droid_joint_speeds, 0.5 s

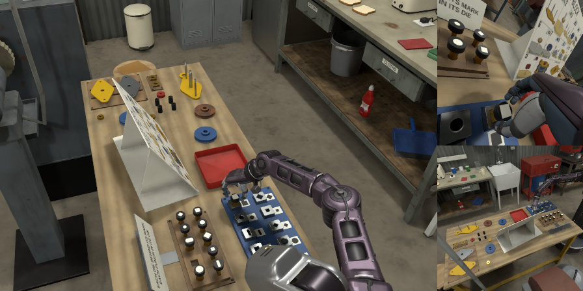R joints 87 29 -101 51 115 -45 -33, 664 -147 884, 0 0 -100, 71 70 0, 37, tips 13 14 105, 20 64 106, 6 65 105, -9 34 55, -18 32 50. Torso joints 625. Base. Camera -149 196 1843, 72 -25 -65, -33 -94 1

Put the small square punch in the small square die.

[0.40, 0.20, -0.42, 0.93, -0.33, 0.29, 0.87, 0.54, 0.000, 0.000, 0.000, 0.000, 0.000, 0.000, 0.000, 0.000, 0.000, 0.000, 0.000, 0.000, 0.000, 0.000, 0.000, -0.002, 0.000, 0.000, 0.000]
